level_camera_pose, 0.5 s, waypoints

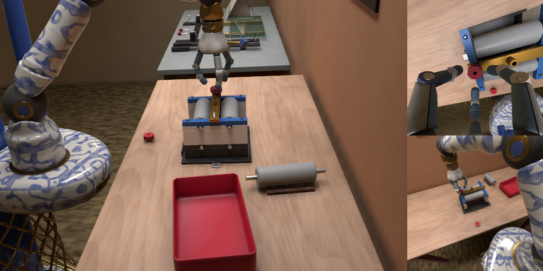R 7 455 1279, 0 100 0, -76 0 -65, 52, tips 0 -34 146, 29 17 146, -29 17 146. Base. Camera 627, -3 44 90, 100 6 0
R502614570500600500424500435052t500500500i500500500m500500500 B500500500

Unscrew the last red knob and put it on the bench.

R502619570501600500422501438040t500507500i494497500m505497500
